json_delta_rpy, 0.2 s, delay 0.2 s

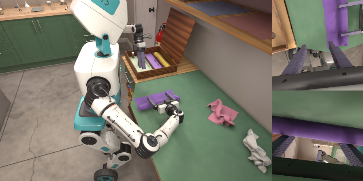R 386 27 41, -29 92 -25, -95 -30 0, 126. L 288 205 170, 12 -40 -91, 25 -87 42, 63. Base. Camera 215 -790 812, 2 75 -66, 100 -4 -1

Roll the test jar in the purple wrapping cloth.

{"right": {"position": {"x": -3.0, "y": 9.4, "z": -0.8}}}
